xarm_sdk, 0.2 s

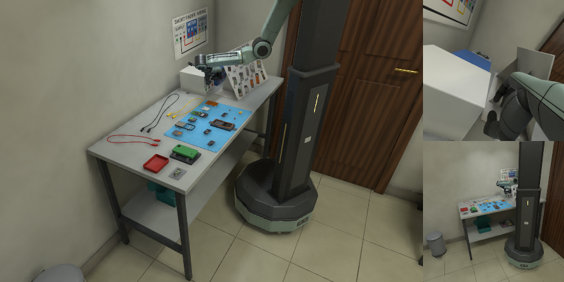R 444 257 893, 21 -14 -97, 34 -92 20, 12, tips 22 34 129, 24 78 130, 8 52 89, -13 48 80. Base. Camera -1042 1133 1668, 70 -41 -59, -51 -86 -1
arm.set_servo_cartesian([444.2, 257.3, 892.7, 168.1, -8.4, 21.9])
arm.set_gripper_position(86)
arm.move_thumb(22.3, 34.5, 128.6)
arm.move_index(23.7, 78.0, 130.3)
arm.move_middle(7.9, 52.5, 89.2)
arm.move_ring(-13.3, 48.3, 79.9)
base.move(0.0, 0.0, 0.0)

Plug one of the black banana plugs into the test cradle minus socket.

arm.set_servo_cartesian([452.4, 232.0, 868.0, 169.8, -8.0, 17.0])
arm.move_thumb(22.3, 34.4, 128.6)
arm.move_index(23.5, 77.6, 130.2)
arm.move_middle(7.9, 52.1, 89.4)
arm.move_ring(-13.7, 48.3, 79.9)
